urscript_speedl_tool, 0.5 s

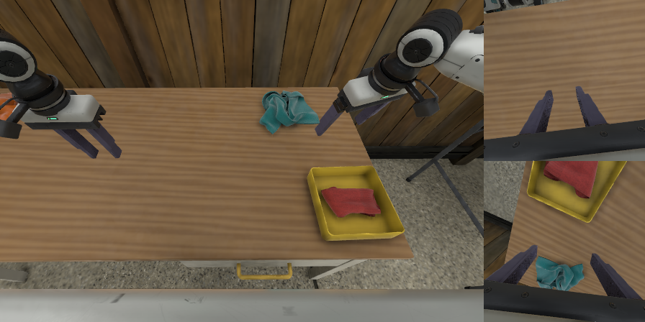R 263 394 401, -6 96 28, -95 4 -31, 112. L -344 410 320, 0 100 10, -100 0 -2, 48. Base. Head 0 55. Camera 1352, 0 81 58, 100 0 0

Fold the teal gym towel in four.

speedl(in_tool([-0.121, 0.013, 0.030, 0.11, -0.09, 0.52]), a=5) # right
rq_move(33) # right
speedl(in_tool([0.000, 0.000, 0.000, 0.00, 0.00, 0.00]), a=5) # left
rq_move(159) # left
set_base([0.000, 0.000, 0.000])
set_head([0.00, 0.00])
